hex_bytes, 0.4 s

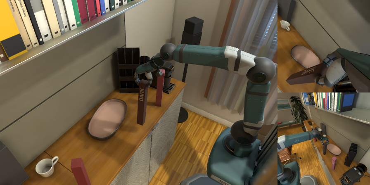R 22 663 814, 1 100 2, -91 0 42, 35, tips 15 19 125, 21 69 125, 4 69 125. Camera 1852, 0 66 75, 100 0 0

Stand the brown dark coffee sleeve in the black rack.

93C90979B7BBA49AABC97800800800800800800800800800
